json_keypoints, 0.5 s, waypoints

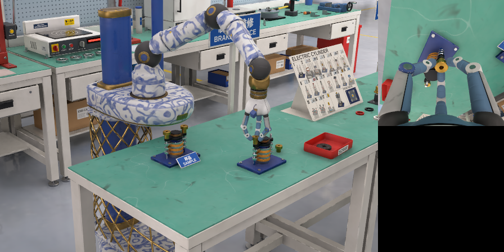R 603 56 126, 0 0 -100, -100 -1 0, 24, tips 0 -19 146, 18 10 147, -17 10 147. Base. Camera 1769 -1375 848, -68 64 -35, 68 73 1
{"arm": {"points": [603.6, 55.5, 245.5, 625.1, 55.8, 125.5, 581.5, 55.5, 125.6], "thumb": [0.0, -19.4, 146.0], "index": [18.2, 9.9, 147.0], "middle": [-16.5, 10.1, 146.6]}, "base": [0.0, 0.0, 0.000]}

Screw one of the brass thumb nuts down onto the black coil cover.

{"arm": {"points": [603.6, 55.2, 247.1, 619.5, 77.6, 127.0, 585.6, 33.2, 127.3], "thumb": [0.0, -25.6, 146.1], "index": [23.5, 13.5, 146.3], "middle": [-22.1, 13.3, 146.7]}}
